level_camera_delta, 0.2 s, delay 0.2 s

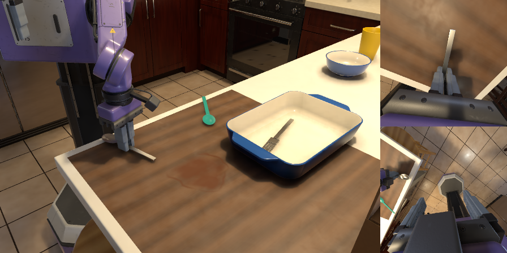R -431 208 716, 0 100 0, -99 0 10, 94. L -164 460 628, 0 100 0, -56 0 -83, 10. Camera 1398, -1 55 84, 100 1 0

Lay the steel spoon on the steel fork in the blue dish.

R500500500 L499470501500500500496
